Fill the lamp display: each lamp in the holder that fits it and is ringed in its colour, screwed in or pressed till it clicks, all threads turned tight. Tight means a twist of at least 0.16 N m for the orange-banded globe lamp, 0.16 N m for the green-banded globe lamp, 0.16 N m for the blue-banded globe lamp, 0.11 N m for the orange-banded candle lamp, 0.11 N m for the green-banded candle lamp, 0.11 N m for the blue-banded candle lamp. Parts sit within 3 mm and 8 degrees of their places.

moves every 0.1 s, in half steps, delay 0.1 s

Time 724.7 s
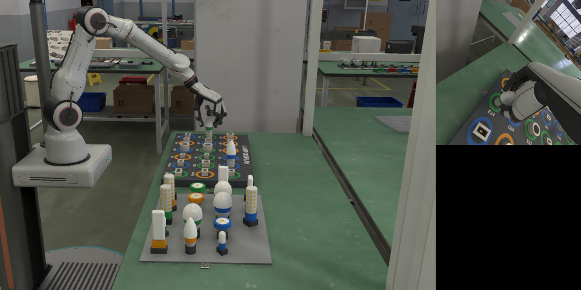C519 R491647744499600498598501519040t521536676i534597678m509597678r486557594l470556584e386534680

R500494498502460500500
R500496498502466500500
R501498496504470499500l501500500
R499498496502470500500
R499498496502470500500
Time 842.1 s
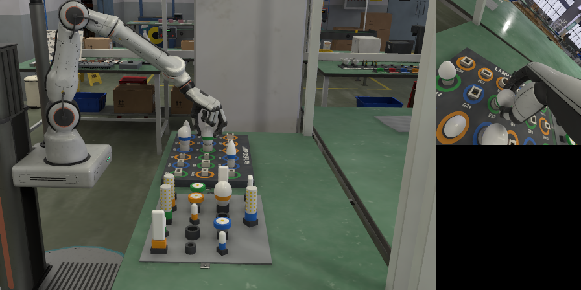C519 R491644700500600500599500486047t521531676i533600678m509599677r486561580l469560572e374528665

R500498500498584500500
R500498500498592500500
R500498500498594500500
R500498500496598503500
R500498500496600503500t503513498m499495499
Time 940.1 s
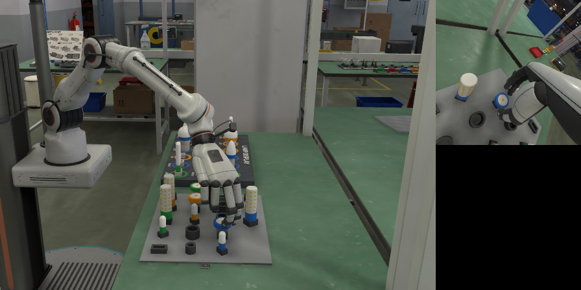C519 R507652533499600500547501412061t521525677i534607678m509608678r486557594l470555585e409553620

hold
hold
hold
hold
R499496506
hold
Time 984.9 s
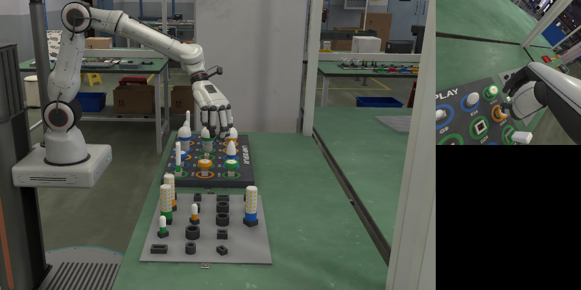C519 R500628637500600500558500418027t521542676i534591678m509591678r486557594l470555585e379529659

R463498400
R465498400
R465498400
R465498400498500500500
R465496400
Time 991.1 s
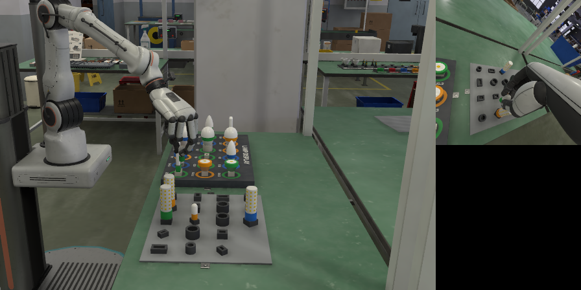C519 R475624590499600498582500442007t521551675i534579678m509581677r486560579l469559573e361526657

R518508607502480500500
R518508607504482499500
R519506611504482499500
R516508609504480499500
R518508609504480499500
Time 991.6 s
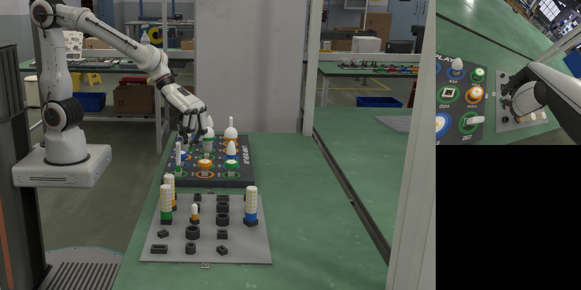C519 R480626622499600498591500459007t521551675i534579678m509581677r486560579l469559573e354527660

R518508609502482500500
R518506609502482500500
R518508609504480499500
R518510609504480499500
R518514607504482499500
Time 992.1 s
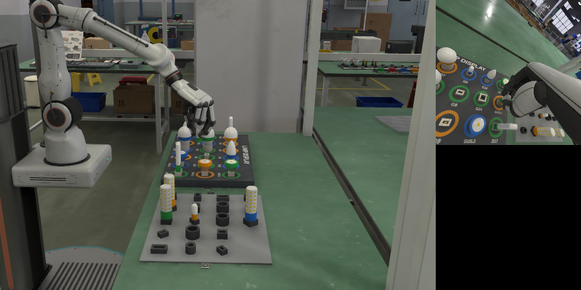C519 R485628648499600498597500474007t521551675i534579678m509581677r486560579l469559573e355527659

R518526607502482500500
R517538597502484500500
R512554579504486499500
R507564556504490499500
R504558528504494499500
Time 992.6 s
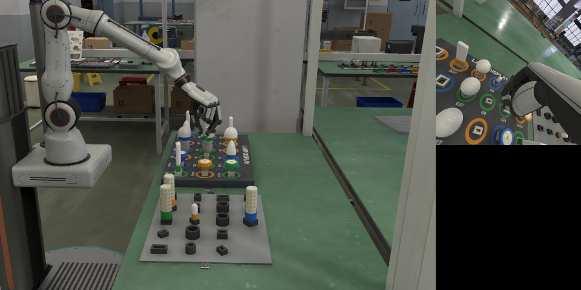C519 R489636674499600498599501489007t521551675i534579678m509581677r486560579l469559573e364527659

R501544510
R498524500
hold
hold
hold
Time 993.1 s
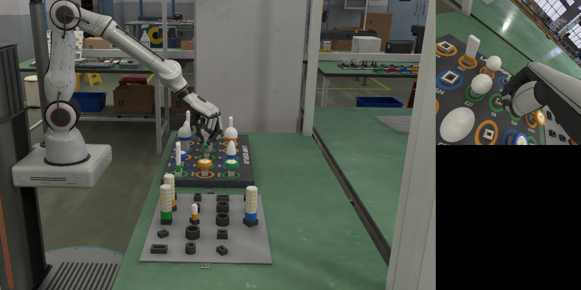C519 R490645678499600499600501492007t521551675i534579678m509581677r486560579l469559573e369527660

hold
hold
R500500498
R499500496
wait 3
R498502500496500497500
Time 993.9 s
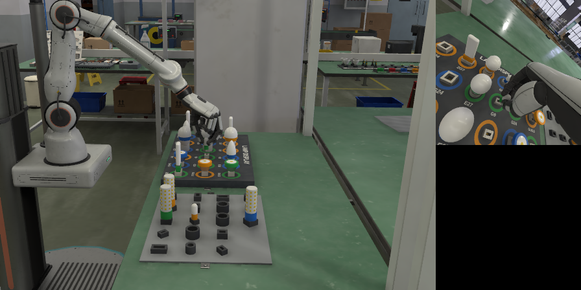C519 R490646678499600499600501491007t521551675i534579678m509581677r486560579l469559573e370527660

R499506504491500493500
R499508506489500493500
R499510504493500495500
R500510500
R498510498
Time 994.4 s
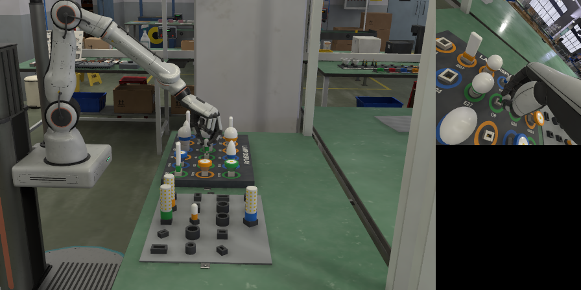C519 R490647679504600493600496491007t521551675i534579678m509581677r486560579l469559573e370527661

R498510498
R498510498
R500508498
hold
hold
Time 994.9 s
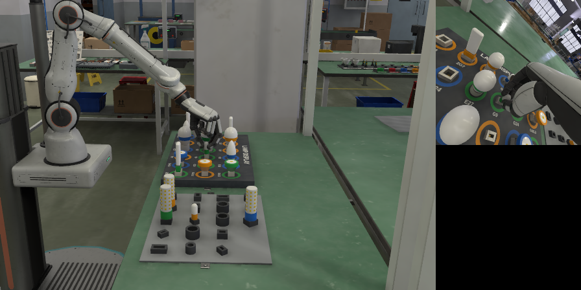C519 R490650679504600493600496491007t521551675i534579678m509581677r486560579l469559573e372527661

hold
Rt502515496m499491496
Rt503522493i498489496m499488494
Rt503523492i498488496m499487494
hold
Rr500501500
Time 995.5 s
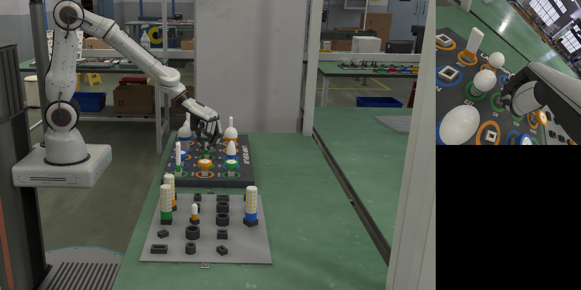C519 R490651679504600493600496491005t521552676i535578678m509581677r486560579l469559573e372527661

Rm499486494
R498500498
R498508498
R498516500
R498524500
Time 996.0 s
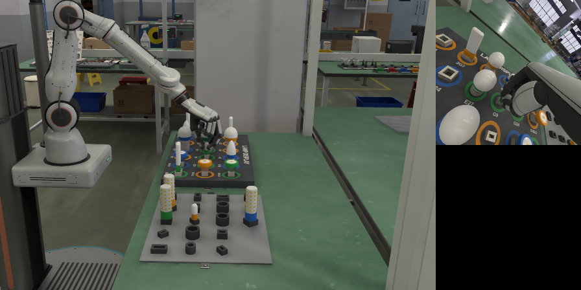C519 R490651679504600493600495492004t521553675i535577677m508580677r486561580l469559573e372527662

R498532498
R498530498t503523492i497489496m500488495l500500499
hold
hold
R496510497
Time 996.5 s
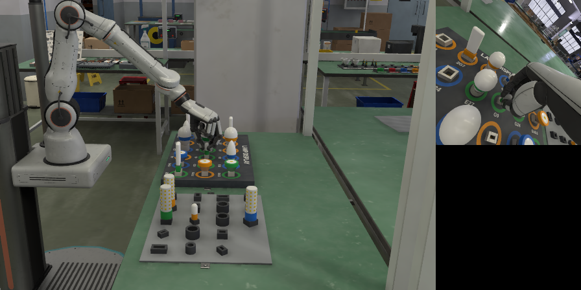C519 R491652679505600493599494492004t521552675i534575677m508580676r486561580l469559572e373528662

R496496497
R498496498
R498496498
hold
hold
R498498498t501517494i497492497m500491496
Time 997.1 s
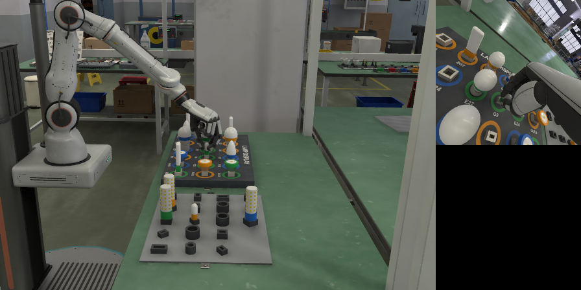C519 R490651679504600493600495492004t522553676i535576678m508581678r486561580l469559572e372528662

R498500498t500506498i499497499m500497499
R498502498t500499500i500501500m500501500
Rt500499500i500501500m500501500
Rt500499500i500502500m500502500
Rt500498500i500502500m500502500
Rt500494500i500508500m500505500r500499502l500499502
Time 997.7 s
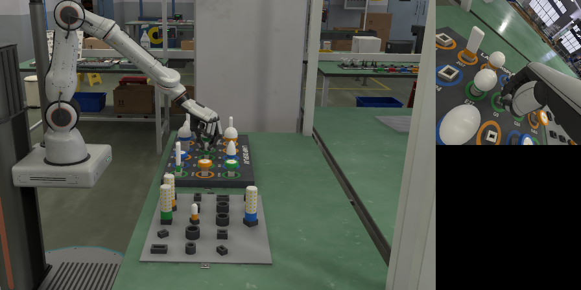C519 R490652679504600493600495492009t522551676i535579678m507583678r486561580l469559572e372528662

Ri500510500m501506500r500500505
R499492496502500502500i499510500r500499505l501498507
R501476492507500505500t500496500i499506500m501504500l501499504
R500462488511502507500t500497501r500496506l502497505
R499460464509504505500r500497506l501498504
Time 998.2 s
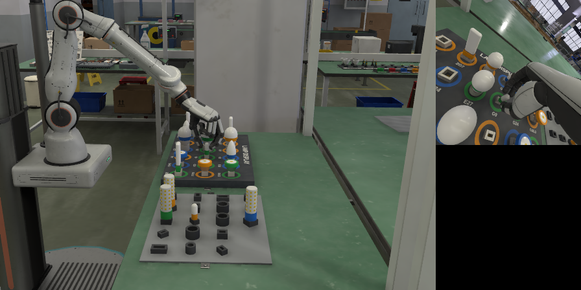C519 R490649678501600496600498491026t522544676i534591678m509591678r486560585l469557578e372527661

R497464430504506501500r500498505l501498504
R495474404502508502500r500500503
R494484396500510500500r500500503l501500502
R496494394498512500500
R494498396498512500500l500501501
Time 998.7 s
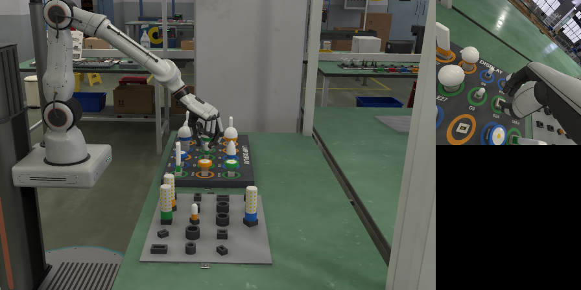C519 R489642657500600500599500484028t522542677i534591678m509591678r486557593l470554583e366527659

R494500392498510500500l500501501
R494500394498510500500
R494502394498512500500
R496502392498512500500
R496500394496510501500
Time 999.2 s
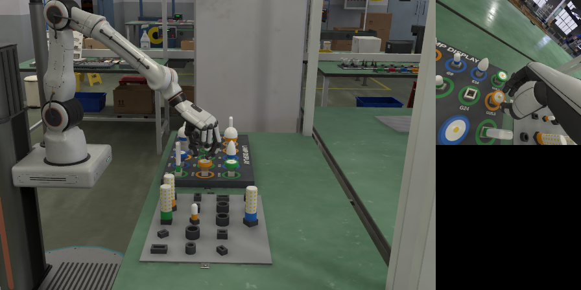C519 R488642629500600501597501474028t522542677i534591678m509591678r486557594l470555584e368527656

R494500392496510501500
R494500396498510500500
R494500396498512500500
R494500396498512500500
R494502396498510500500
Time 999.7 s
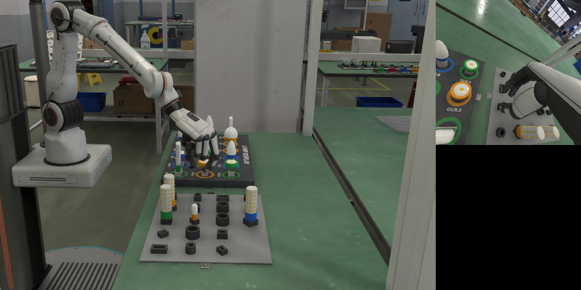C519 R487642597499600501593501464028t522542677i534591678m509591678r486557594l470555584e376529649

R494500394496510501500
R494500394496512501500
R494502396498512498500
R496506396498510498500
R496510406498510500500
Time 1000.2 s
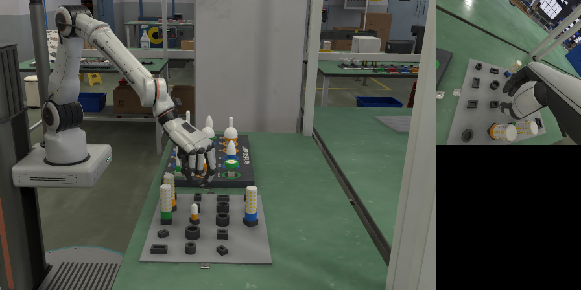C519 R486643571499600501590501455028t522542677i534591678m509591678r486557594l470555584e382531640

R495514416498510500500
R496520442
R498524468496504499500
R498518488
hold
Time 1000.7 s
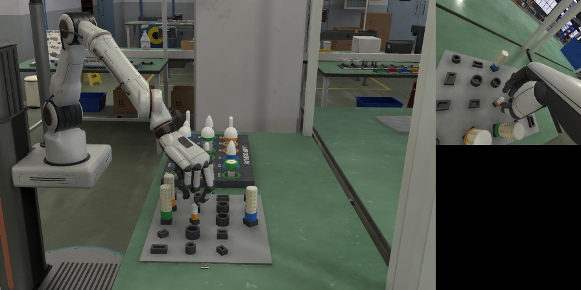C519 R486649554499600500587501450028t522542677i534591678m509591678r486557594l470555584e388536630

hold
hold
hold
hold
hold
R499498504
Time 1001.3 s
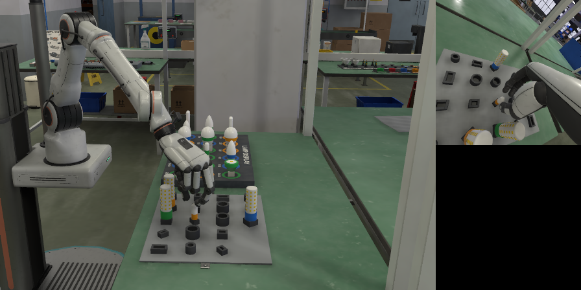C519 R486649554499600499587500450028t522542677i534591678m509591678r486557594l470555584e388536630

hold
hold
hold
R498514502t500505500i500497500m500496500
R498530502t500506500i500496500m500495500
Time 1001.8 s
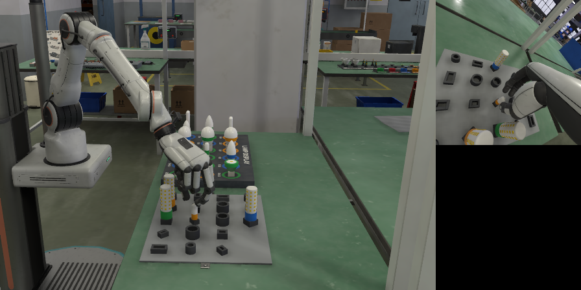C519 R486649554499600499587500450027t522542677i534591678m509591678r486557594l470555584e388536630

R498536502t500506500i500496500m500495500
R500528500500500500500t500505500i500496500m500495500
R498518502t500505500i500496500m500495500
R498506502t500505500i500496500m500495500
Rt499505500i500496500m500495500
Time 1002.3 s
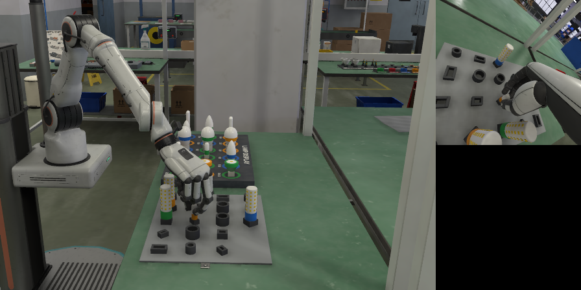C519 R486657555499600500587501450011t522551677i534584678m509583678r486557594l470555584e391538628

Rt500502499i499500500m500499500
Rt500507497i499498499m500498498r500501499l500500499
Rt501511496i499496498m500496497r500500496l501500496
Rt501513496i499494498m500494497l501501496
Rr500500496l501501496
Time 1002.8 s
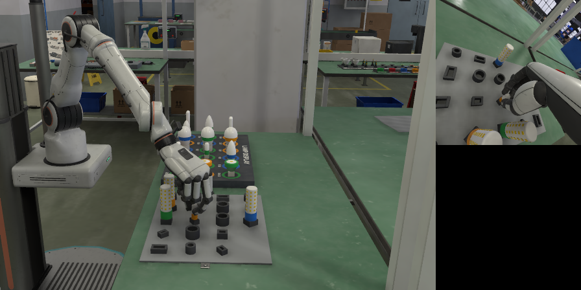C519 R486657555499600500587501450008t522553676i534584678m509582678r486557591l470555582e391538628

R498496500t501513496i499493498m500493497r500500496l501501496
R498482500t501514495r500500496
R499462504t501515495r499501496l500501497
R497438521500502500500m499492497r499501496l500501497
R493424541500506500500r500501496l500501497
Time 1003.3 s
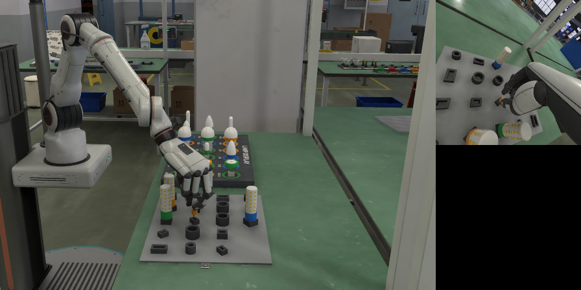C519 R486652555499600500587500450007t522554676i534583678m509582678r486557585l470557576e389537629

R489424566500510500500r500501497l500501497
R485436587500512502500
R485452599500512502500i498492497m500493497r499502498l500501499
R483460603500514502500
R482468605502514502500
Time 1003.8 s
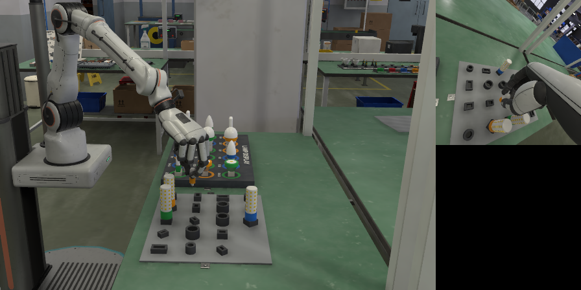C519 R483635576500600499581500441007t522554676i534583678m509581678r486559580l469559573e377529645

R484470605502514502500r500502499
R484470607502514502500
R484468607500514502500
R484470609502514502500
R484470607502514502500
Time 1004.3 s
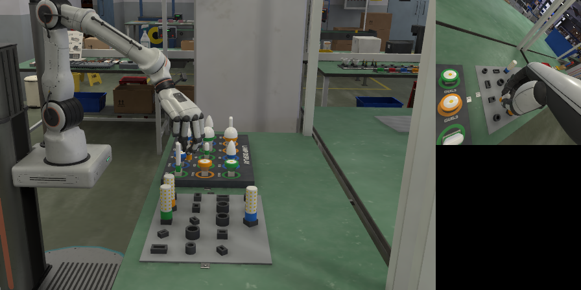C519 R478626604500600498572499430007t522554676i534583678m509581678r486561580l469559573e361526658

R484472605502514502500
R484470607503514504500
R484472607503514504500
R486470607504512501500
R484470607504512501500
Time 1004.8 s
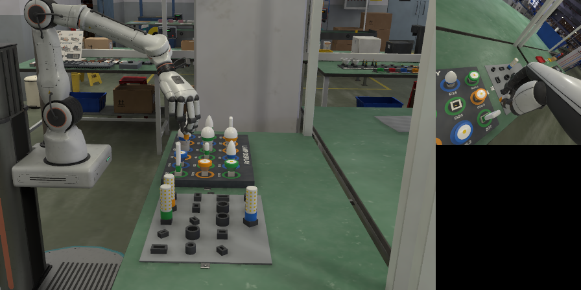C519 R474618632501600498561498421007t522554676i534583678m509581678r486561580l469559573e350527659

R484470607503514504500
R484472607503514504500
R484476607504514503500
R484486607504514503500
R484506605503514504500
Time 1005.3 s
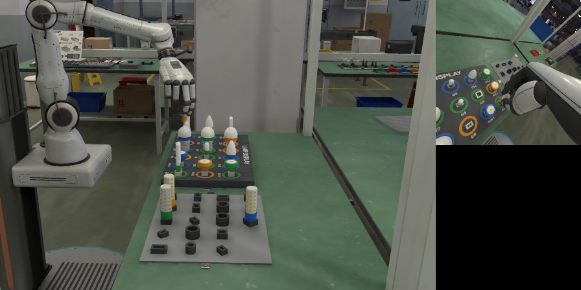C519 R470610660501600498550498413007t522554676i534583678m509581678r486561580l469559573e350527656

R486540593503512504500
R489570572503508504500
R492596543503504504500
R496604519504502501500
R499602504
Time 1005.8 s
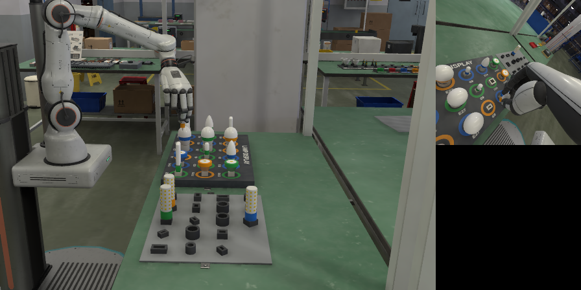C519 R467626679500600498542498409007t522554676i534583678m509581678r486561580l469559573e362527660

R498592500
R498566498
R498544498
R498522498
hold
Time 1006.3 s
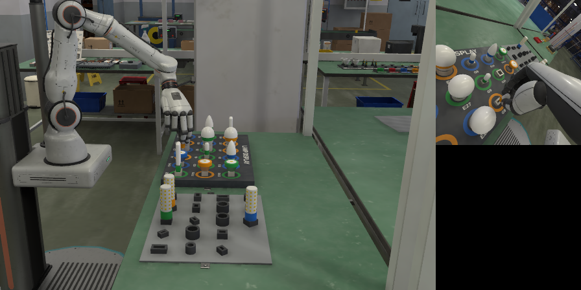C519 R467645680499600499542500409007t522554676i534583678m509581678r486561580l469559573e371527665

R498500498
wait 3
R499498496
R499500496
R499500496
hold
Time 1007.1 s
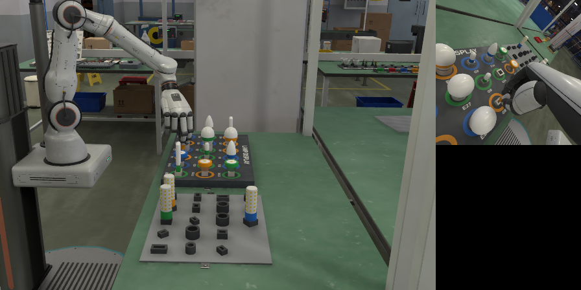C519 R467645679500600499542500409007t522554676i534583678m509581678r486561580l469559573e370527665

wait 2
R498502498498500498500
R496506499496500497500
R496510501496500497500
R496510501
R498510498
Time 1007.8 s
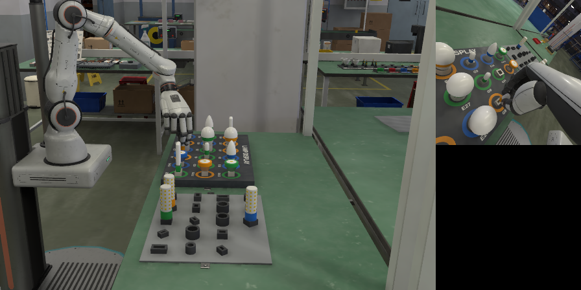C519 R467647679501600497542497409007t522554676i534583678m509581678r486561580l469559573e371528666

R500510498
R500510498
R498510498t501512496i499493498m499494497
R498508498t500509498i499495499m500495498
Rm500495498
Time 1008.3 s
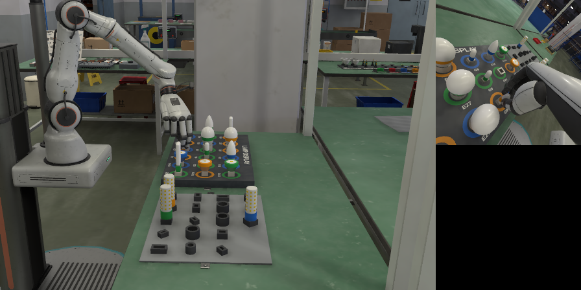C519 R467650679502600497542496409007t522554676i534583678m509581678r486561580l469559573e373528666

Rt500509497
Rt501511496i499494497
Rt501513496i499493497m499494497
Rt502520493i498489496m499490495
Rt501517494i498491497m500492496
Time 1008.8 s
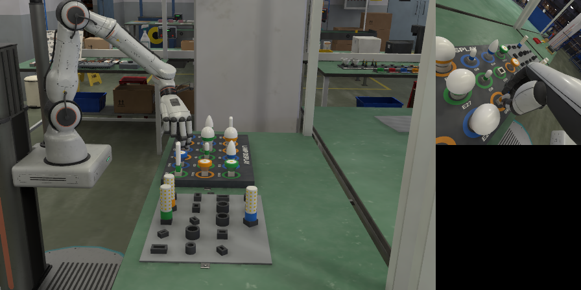C519 R467650679502600497542496409007t522554676i534583677m509581678r486561580l469559573e373528667

hold
hold
R500508498
R500516498
R498524498t501517494i498490497m499492497
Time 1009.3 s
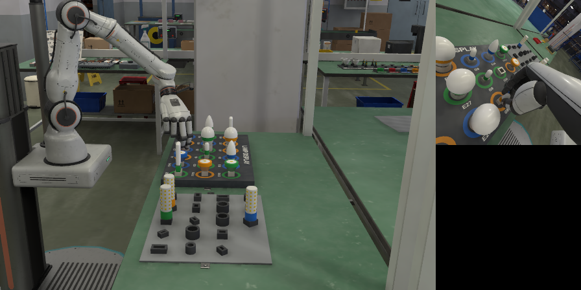C519 R467651679502600497542496409006t522554676i534583677m509581677r486561580l469559573e373528667

R498530498t502521492m499491496
R498528498t502524491i497489497m500490496
Rt503525490i497488496
hold
Rt502524491
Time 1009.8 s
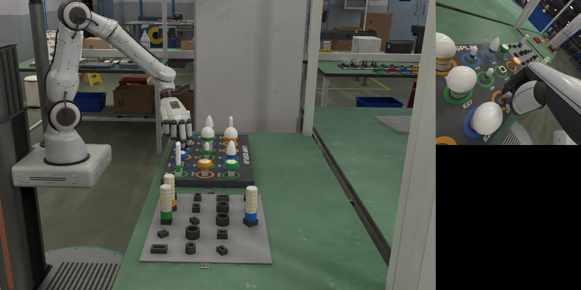C519 R466653679502600497542496409004t522556675i535584678m509578675r486561580l469559573e374528668

hold
R500504498
R500496498
R500494498
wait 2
R500498498t501512496i498493498m500495498
R500500498t500500499i500499500m500499500
Rt500499500i500501500m500501500
Rt500499500i500502500m500502500
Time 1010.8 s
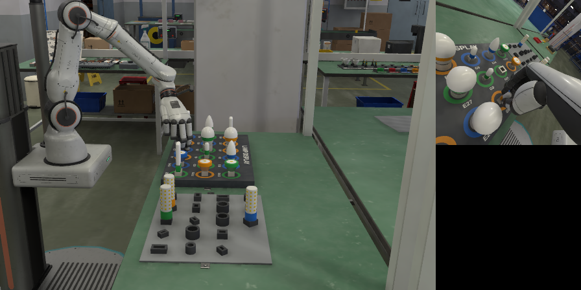C519 R466652679501600497542496409006t522555676i535585678m509579676r486561580l469559573e374528667

Rt500499500i500502500m500503500
Rt500498500i500503500m500504501
Rt499493500i499504499m500508501r500497504l501498503
R500496498t499495500i499502499m501506501r500496505l501497504
R501478496502500502500t499491500i499506500m501509501r500498509l501498507
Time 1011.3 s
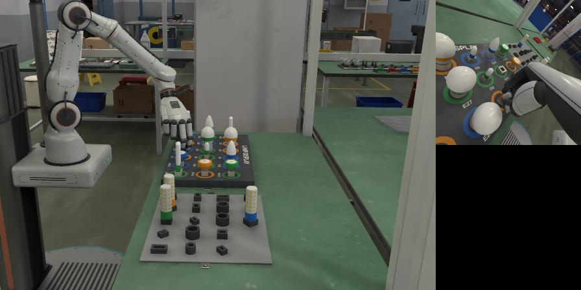C519 R466653679502600497542497409015t522550676i535589678m508584677r486560581l469558573e374528667

R503454490504500503500t500488501i500510501m500511501r500499507
R514438468504500503500t500487501i500511501m500511501r500500506l500499503
R527436442i500506500m500507500l500500502
R538450420t500496500i499501500r500500503l500500502
R544466407l501500502
